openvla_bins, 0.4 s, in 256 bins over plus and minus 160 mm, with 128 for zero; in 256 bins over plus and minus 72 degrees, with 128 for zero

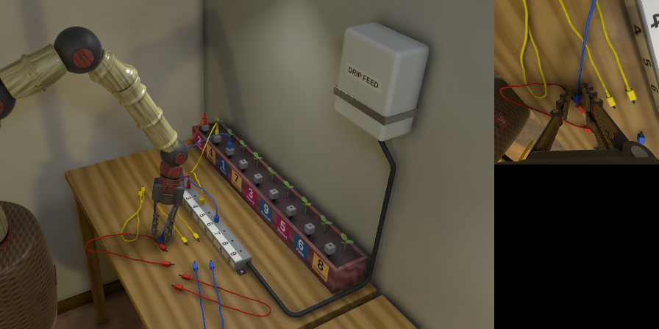R -266 211 1669, -20 89 41, 98 15 16, 24. Base. Camera 1141, 3 -83 -56

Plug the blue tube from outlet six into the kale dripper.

129 129 129 128 130 125 47 128 128 128
